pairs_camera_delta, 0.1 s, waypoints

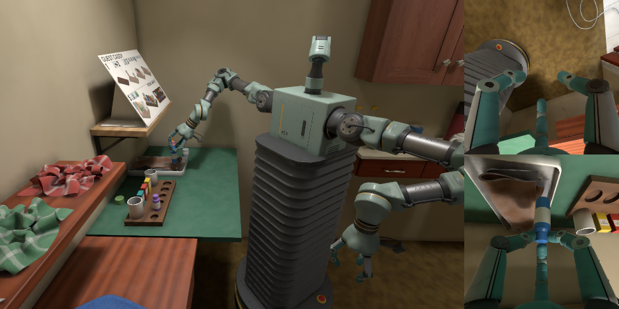R -309 -38 1344, -63 73 26, -27 11 -96, 16, tips 0 -19 146, 15 10 146, -10 6 143. L 352 331 751, -3 90 43, 8 43 -90, 60, tips 0 38 146, 33 -19 146, -33 -19 146. Base. Camera 1511, 4 -90 -43

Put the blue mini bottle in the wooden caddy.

R: position x=+3 y=+16 z=-30 rotation rx=+0.1 ry=+1.9 rz=+1.2 grip=-14 thumb thumb_x=+0 thumb_y=+4 thumb_z=-2 index index_x=-4 index_y=-7 index_z=-3 middle middle_x=+0 middle_y=+0 middle_z=+0 | L: position x=+0 y=+0 z=+0 rotation rx=-0.2 ry=+0.2 rz=+0.4 grip=-1 thumb thumb_x=+0 thumb_y=+0 thumb_z=+0 index index_x=+0 index_y=+0 index_z=+0 middle middle_x=+0 middle_y=+0 middle_z=+0 | base forward=+0 left=+0 turn_left=+0.0
